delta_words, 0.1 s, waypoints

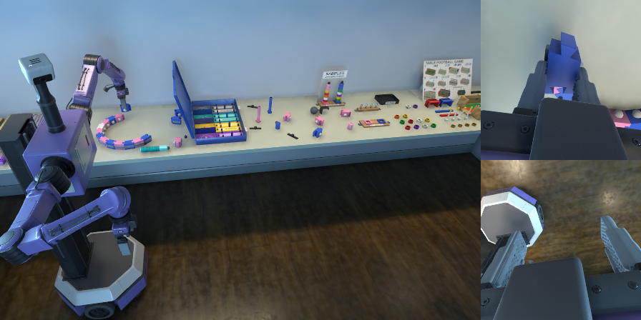R -379 984 733, 0 100 0, 16 0 -99, 94. L -745 1125 1923, -1 100 0, 27 0 -96, 35. Base. Camera 1234, 2 63 77, 100 -3 0

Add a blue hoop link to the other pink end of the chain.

R right 1 tipaway 0 L left 1 down 19 away 1 tipaway 0 close 10 B500500500
